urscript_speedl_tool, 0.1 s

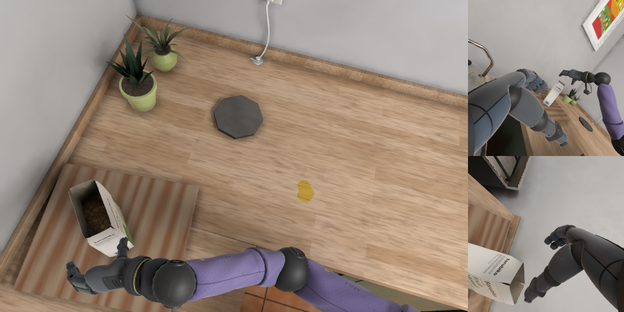R -232 715 115, -48 55 68, -84 -6 -54, 83, tips 17 -11 104, 26 92 107, 7 92 107. L -83 753 -279, 32 18 93, 93 12 -35, 83, tips 17 11 104, 26 -92 107, 7 -92 107. Camera 1015, 4 90 43, 100 -5 0

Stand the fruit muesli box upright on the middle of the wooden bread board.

halt
